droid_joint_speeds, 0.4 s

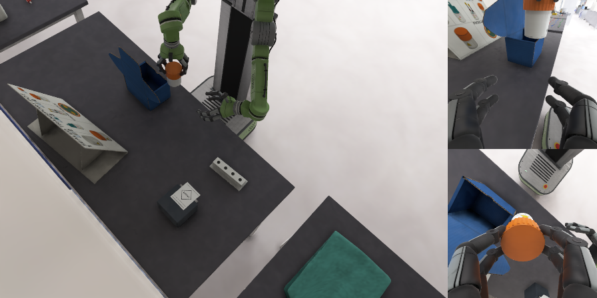R joints -33 -9 62 62 115 154 21, 438 33 226, 0 0 -100, -60 80 0, 52, tips 19 -33 146, 18 35 146, -18 35 146, -18 -34 146. L joints 41 -25 65 26 100 -119 10, 411 197 99, 32 -85 -41, -93 -36 0, 85, tips 19 51 147, 18 -50 147, -18 -50 147, -18 51 147. Torso joints 833. Base. Camera 1088 744 1372, -40 -24 -89, -65 75 9

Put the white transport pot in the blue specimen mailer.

[0.00, 0.00, 0.00, 0.00, 0.00, 0.00, 0.00, 0.71, 0.000, 0.000, 0.000, 0.000, 0.000, 0.000, 0.000, 0.000, 0.000, 0.000, 0.000, 0.000, 0.00, 0.00, 0.00, 0.00, 0.00, 0.00, 0.00, 0.32, 0.000, 0.000, 0.000, 0.000, 0.000, 0.000, 0.000, 0.000, 0.000, 0.000, 0.000, 0.000, 0.000, -0.012, -0.015, -0.025]
